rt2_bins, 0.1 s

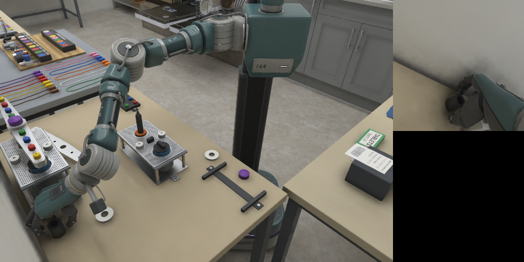R 630 -580 827, -2 -24 -97, 46 -86 20, 49, tips 15 15 124, 24 79 126, 7 78 125, -10 40 66, -22 39 59. Base. Camera 1053 -200 1458, -80 -4 -60, -4 100 -1

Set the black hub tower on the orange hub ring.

0 128 128 128 128 128 128 150 128 130 128 128 126 128 128 126 128 128 128 128 128 128 128 128 128 128
